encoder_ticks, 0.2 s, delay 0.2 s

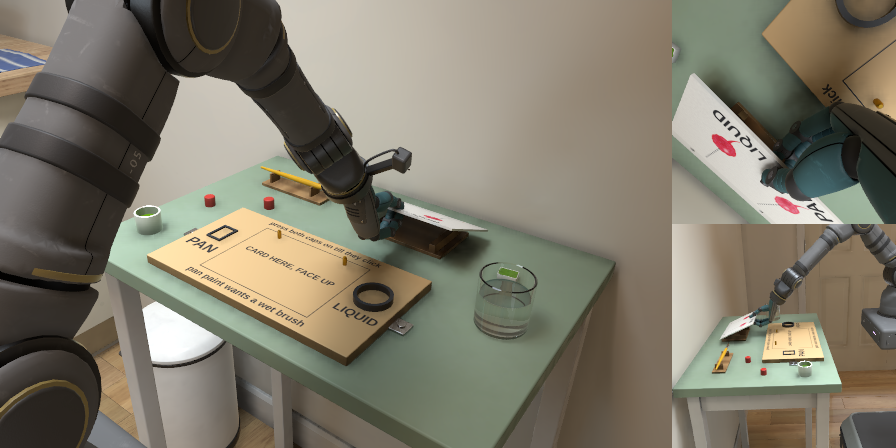R joints -6 35 8 97 -53 15 -121, 636 73 867, 97 -2 -24, -24 -1 -97, 0, tips 14 32 104, 19 43 101, 4 43 99. Torso joints 479. Base. Camera -17 -306 1248, 71 53 -47, 60 -80 1
1982,2442,2136,3157,1450,2224,668,0,14,32,104,19,43,101,4,43,99,479,0,0,2048

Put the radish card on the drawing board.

1468,2418,1578,3321,1350,1997,983,0,15,45,99,18,39,99,4,41,98,479,0,0,2048
